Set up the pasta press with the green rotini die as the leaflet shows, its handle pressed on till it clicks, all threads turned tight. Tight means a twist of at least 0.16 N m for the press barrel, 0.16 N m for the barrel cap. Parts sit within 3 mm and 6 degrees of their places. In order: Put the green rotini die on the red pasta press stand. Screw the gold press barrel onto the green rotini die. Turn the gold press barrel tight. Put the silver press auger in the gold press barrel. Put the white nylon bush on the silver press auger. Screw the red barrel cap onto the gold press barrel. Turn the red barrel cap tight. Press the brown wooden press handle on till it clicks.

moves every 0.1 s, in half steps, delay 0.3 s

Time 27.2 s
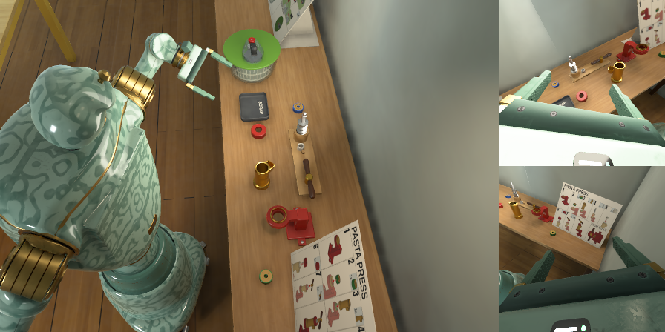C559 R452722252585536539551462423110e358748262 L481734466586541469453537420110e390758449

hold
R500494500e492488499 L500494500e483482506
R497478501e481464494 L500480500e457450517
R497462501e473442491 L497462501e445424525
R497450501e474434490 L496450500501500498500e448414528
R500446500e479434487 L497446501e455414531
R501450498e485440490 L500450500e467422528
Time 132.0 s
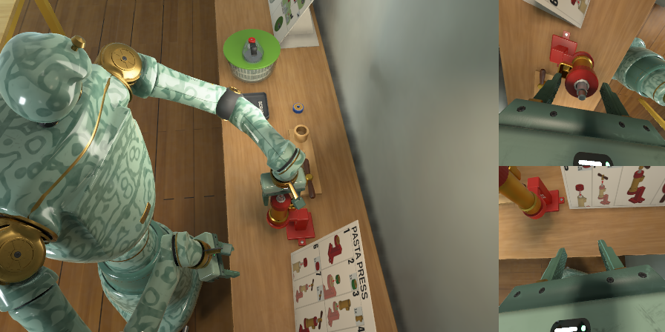C559 R492761329556582513523500403060e429726257 L523752370500600500401500484075e488717430

L500448500500498500500e525452512
L501426503500496500500e533432515
L510424517500476500500
L526442538499442502500
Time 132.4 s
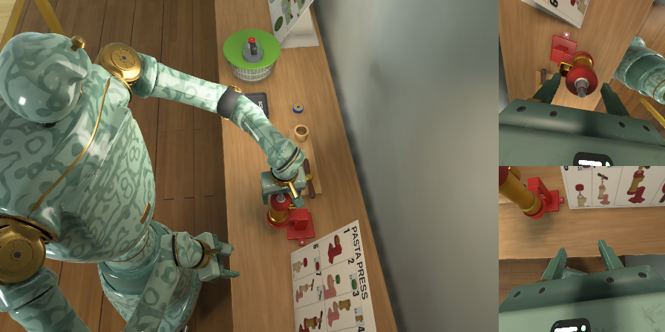C559 R492761329556582513523500403060e429726257 L523748370500600500401500484075e490712431

L535472553499418502500
L538500556500410500500
L534524550500408500500
L530542544500408500500
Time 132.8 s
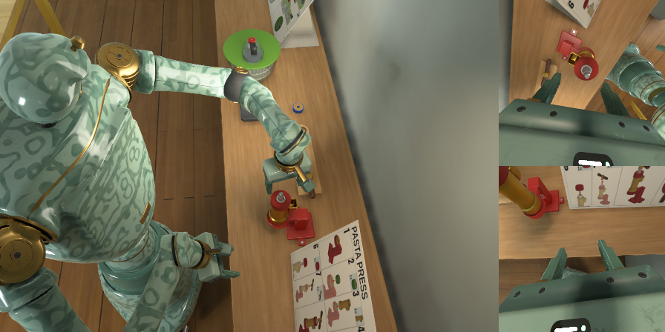C559 R492761329556582513523500403060e429726257 L527734375500600500410500456075e494699438

L528552544501408498500
L529554542501408498500e486524518
L527554541500408500500e485530511
L525558540500408500500e487528512
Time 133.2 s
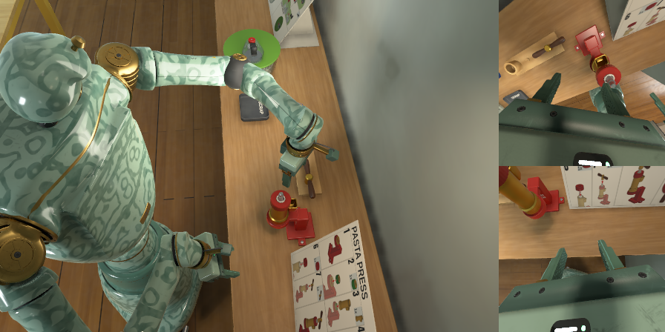C559 R492761329556582513523500403060e429726257 L534741386499600500459500409075e493700444

L525556540501408498500e489520511
L527556541501408498500
L527554541501408498500
L525558540501408498500
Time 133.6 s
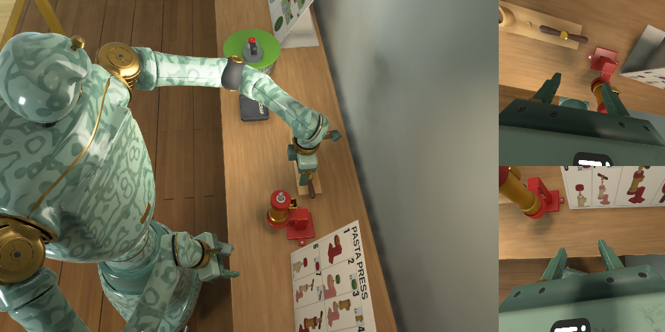C559 R492761329556582513523500403060e429726257 L540753394499600500527500404075e490705447

L527556541501408498500
L527556541501410498500
L526558538501414498500
L521562532500422500500
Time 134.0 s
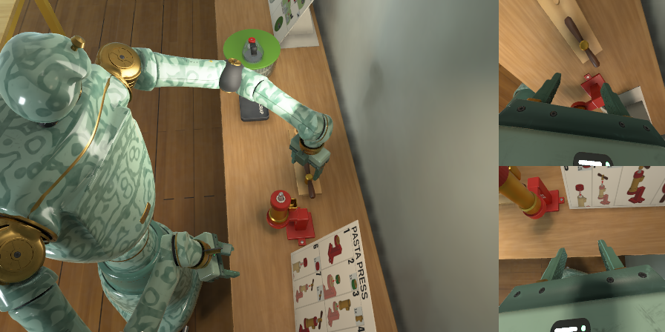C559 R492761329556582513523500403060e429726257 L546766403500600500583500444075e488708447

L514556523500444500500
L508546512501470498500
L501530503501490498500
L498512499
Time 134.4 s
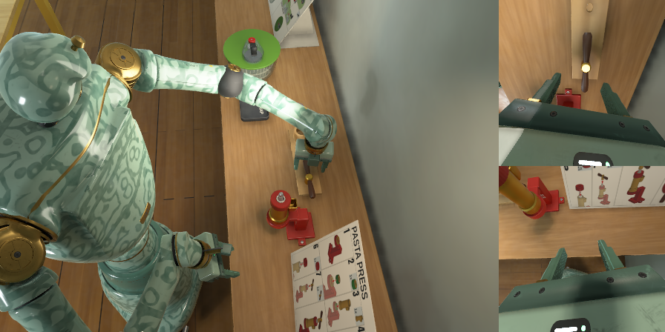C559 R492761329556582513523500403060e429726257 L551779411499600500600501501075e488712443

hold
hold
L500500500
hold
